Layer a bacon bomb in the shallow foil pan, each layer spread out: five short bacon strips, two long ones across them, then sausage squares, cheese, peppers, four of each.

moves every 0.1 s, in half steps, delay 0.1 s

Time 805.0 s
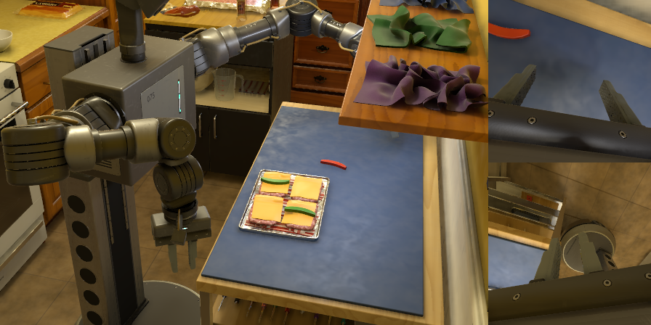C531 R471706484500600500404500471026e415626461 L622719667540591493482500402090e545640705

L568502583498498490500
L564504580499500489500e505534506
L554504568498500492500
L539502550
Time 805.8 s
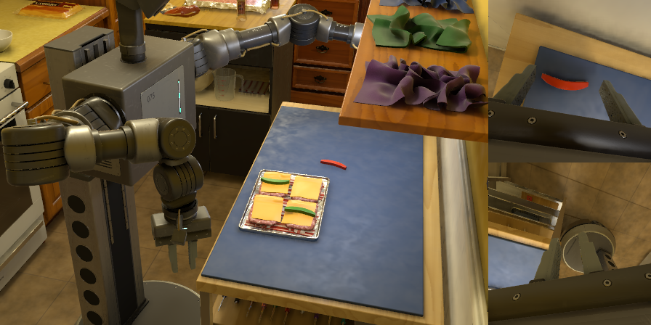C531 R471706484500600500404500471026e415626461 L640719689547588492483500401090e546648706

L499518503
L502536504
L502544504
L501538502
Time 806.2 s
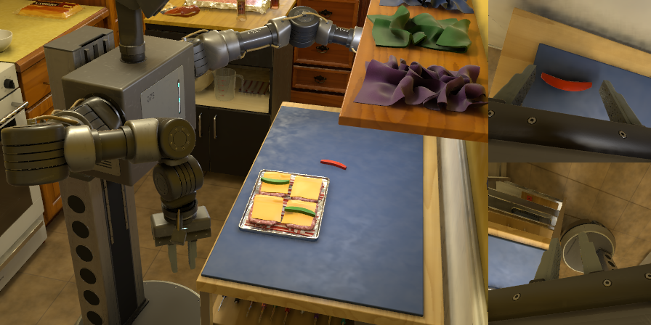C531 R471706484500600500404500471026e415626461 L640724690547588492483500401090e546650706

L498524501
L498508501
hold
L500498500500500500497
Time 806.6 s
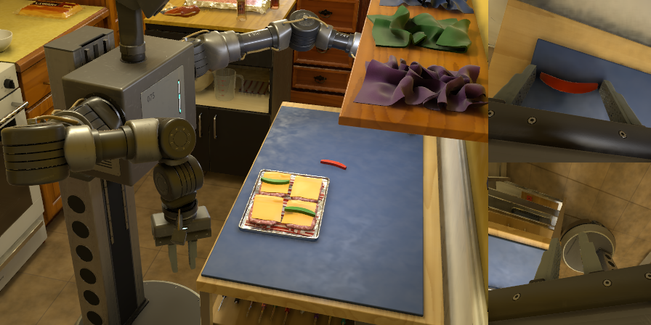C531 R471706484500600500404500471026e415626461 L640728690547588492483500401090e547653706

hold
hold
L500500500500500500497
hold
